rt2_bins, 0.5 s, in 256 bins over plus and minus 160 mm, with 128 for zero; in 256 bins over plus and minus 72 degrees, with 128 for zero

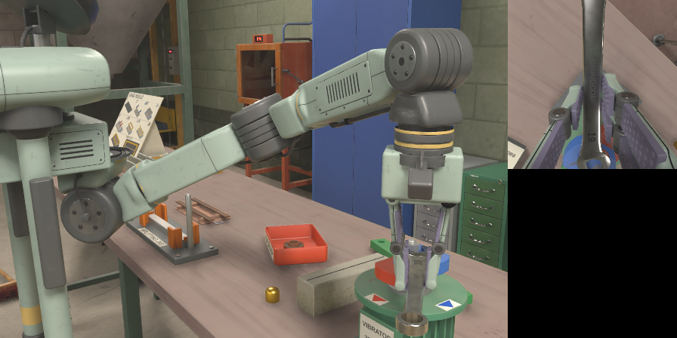R 433 -578 204, 0 0 -100, -62 78 0, 19. Base. Camera -36 -959 469, 52 82 -23, 84 -54 -2

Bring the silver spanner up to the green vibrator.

0 133 137 128 128 128 128 254 128 128 128
